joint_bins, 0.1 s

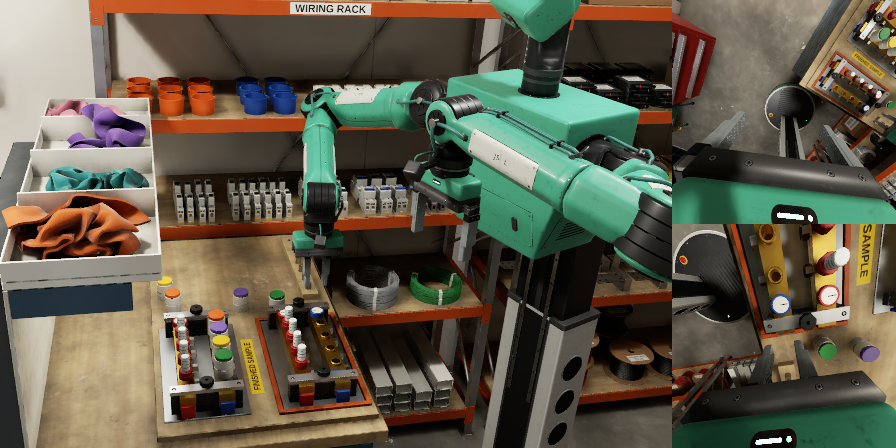R joints 21 75 -56 135 -126 77 -10, 329 -331 129, 1 1 -100, 94 -35 1, 31. L joints 106 43 -83 129 111 -96 88, 400 141 465, 0 0 -100, 0 -100 0, 110. Torso joints 840. Base. Camera 1224 999 1039, -52 -74 -43, -83 55 6

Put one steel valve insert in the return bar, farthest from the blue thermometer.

122 141 126 127 129 113 123 71 128 128 128 128 128 128 128 255 128 128 128 128
